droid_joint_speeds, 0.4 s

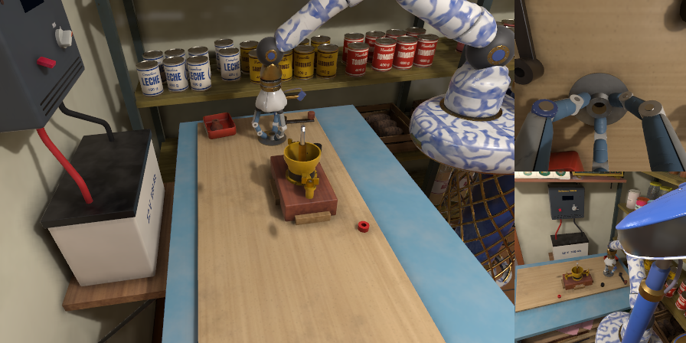R joints 16 53 10 75 -9 53 -65, 618 -102 33, 0 0 -100, 50 87 0, 29, tips 0 -23 147, 18 10 147, -20 12 147. Torso joints 554. Base. Camera 771 828 593, -9 -80 -60, -99 14 -5

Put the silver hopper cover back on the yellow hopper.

[0.00, -0.02, 0.00, 0.00, 0.00, 0.02, 0.00, 0.91, 0.000, 0.008, -0.006, -0.010, -0.004, -0.006, 0.009, -0.005, -0.007, 0.000, 0.000, 0.000, 0.000]
